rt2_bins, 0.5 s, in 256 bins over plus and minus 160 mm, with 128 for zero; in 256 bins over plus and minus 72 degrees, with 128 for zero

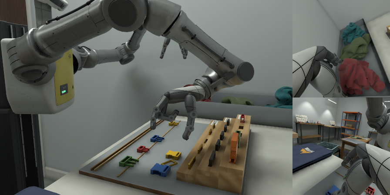R 533 -381 125, -26 -50 -83, -96 4 28, 48, tips 11 7 134, 16 95 135, 7 47 80, -10 44 71. L 592 326 293, 0 0 -100, -100 0 0, 104, tips 9 10 133, 25 -112 135, 6 -113 135, -11 -113 131. Base. Camera 490 -986 329, -3 98 -19, 100 3 0

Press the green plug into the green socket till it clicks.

0 80 141 114 146 104 53 138 128 128 128 128 128 128 128 128 128 128 128 128 128 127 128 128 128 128 0 128 128 128 128 128 128 128 128 128 128 128 128 128 128 128
